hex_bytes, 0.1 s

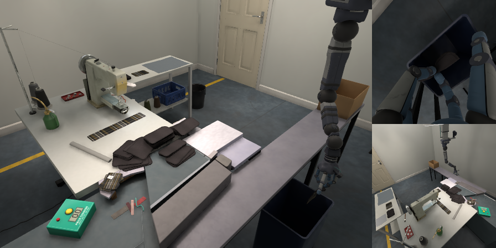R 739 1015 963, -2 97 -23, -74 14 66, 1, tips 0 -5 145, 98 0 142, 0 12 144, -89 0 145. Base. Camera 1621, 0 54 84, 100 1 0

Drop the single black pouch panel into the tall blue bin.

7CD82688C7D67CC81AFFF800800800800800800800800800800800800800800800
